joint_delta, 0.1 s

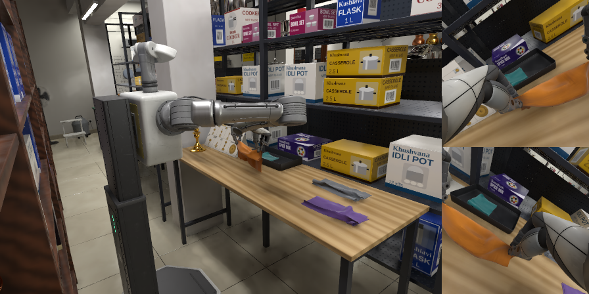R joints 78 52 -90 130 37 -76 108, 582 -71 162, 0 11 -99, 100 0 0, 0, tips 17 41 135, 19 57 136, 7 49 67, -11 46 60. L joints 61 57 -72 132 37 -80 93, 584 128 163, 0 -10 -99, -100 1 0, 0, tips 17 -42 135, 18 -57 136, 7 -48 68, -11 -47 60. Torso joints 728. Base. Camera -339 -1153 597, 51 81 -28, 84 -54 -6

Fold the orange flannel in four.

R500500500500500501499500t502522491i503478491m500500500r500500500 L500500500500500500500501t503478491i504521491m500500500r500500500 B500500500
